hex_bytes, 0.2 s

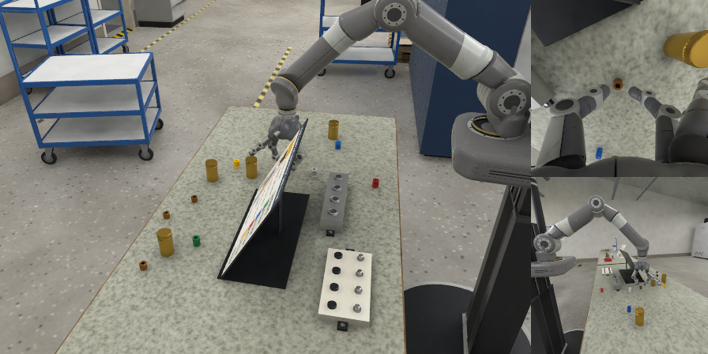R 57 802 1359, 0 100 0, -81 0 59, 31, tips 0 -28 176, 30 125 157, 0 26 178, -30 125 157. Base. Camera 854, -1 54 84, 100 2 0

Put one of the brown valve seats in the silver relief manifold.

8087DD856800800800CC1800800800800800800800800800800800800800800800
